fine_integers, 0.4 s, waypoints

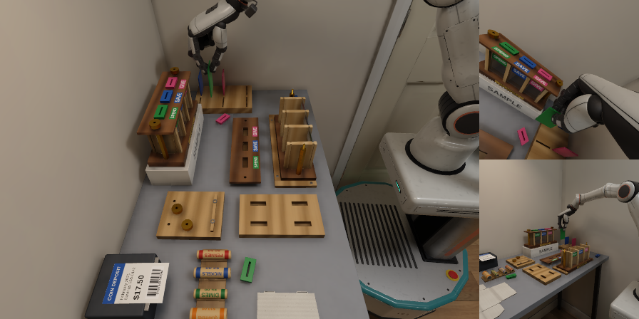R 793 -128 205, 7 -2 -100, 99 7 7, 0, tips 22 57 176, 34 76 178, 9 77 177, -14 60 80, -30 55 76. Base. Camera 610 644 620, 9 -67 -73, -100 -10 -3
79332,-12770,20546,20968,22486,541,0,2151,5666,17596,3357,7580,17786,876,7652,17731,-1376,6004,8026,-2966,5528,7552,0,0,0

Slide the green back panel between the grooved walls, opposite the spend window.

68327,-3183,21968,20900,22325,215,0,2457,7979,16660,3069,6340,17300,789,6701,17249,-1403,6039,7939,-2914,5575,7581,1,-2,-2
